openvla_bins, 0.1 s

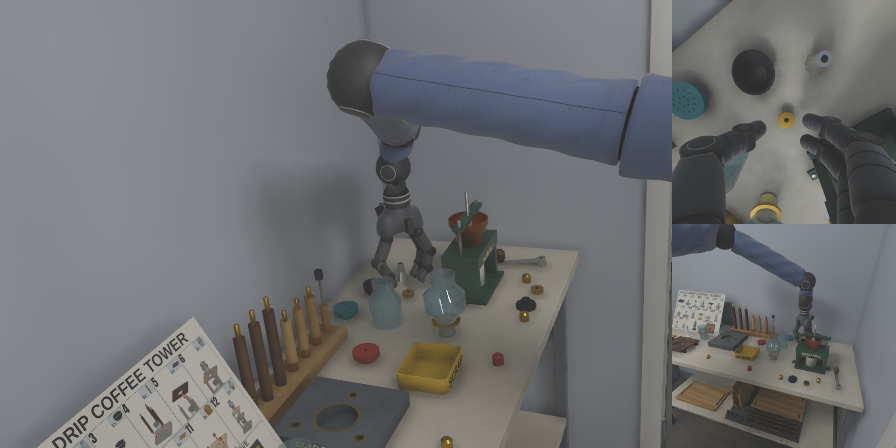R 160 119 1746, 13 92 38, 88 -29 39, 46, tips 0 -35 177, 15 33 178, -15 33 178. Base. Camera 1620, -13 -92 -37

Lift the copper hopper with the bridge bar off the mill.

126 115 123 129 133 130 150 128 122 128 128 134 128 128 134 128 128 128 128
